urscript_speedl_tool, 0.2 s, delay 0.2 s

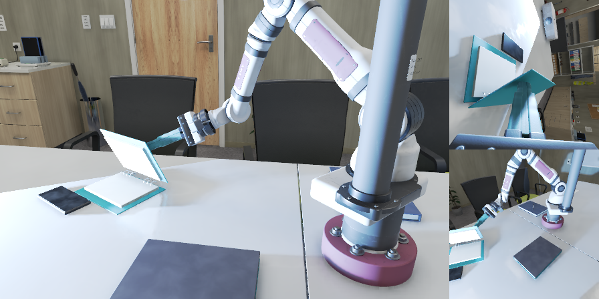R -195 295 795, -92 40 4, -36 -86 35, 0. Camera 436, 0 36 93, 100 1 0

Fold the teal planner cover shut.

speedl(in_tool([0.016, -0.119, 0.086, 0.00, 0.00, 0.00]), a=5)
rq_move(255)
